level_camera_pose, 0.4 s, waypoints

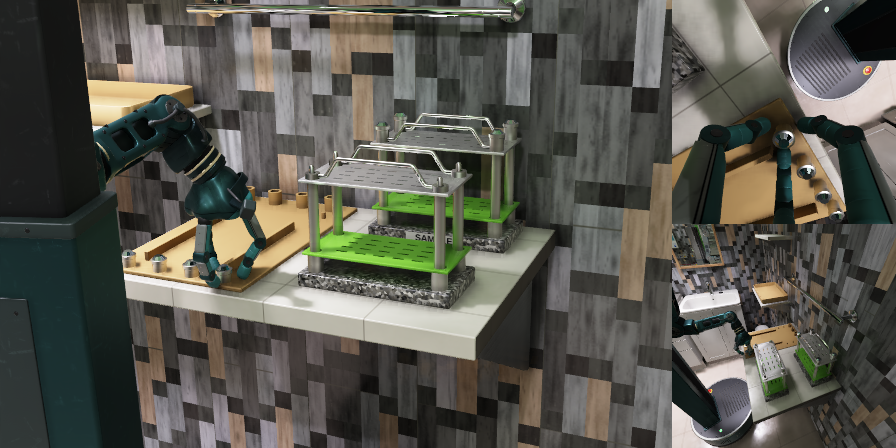R -186 501 1283, 0 100 0, -100 0 -8, 38, tips 0 -27 152, 23 14 153, -23 14 153. Base. Camera 525, -1 32 95, 100 3 0
R453625571500600500400500492038t500500500i500500500m500500500 B500500500

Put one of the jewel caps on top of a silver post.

R453625571500600500400500492020t500510500i490495500m510495500
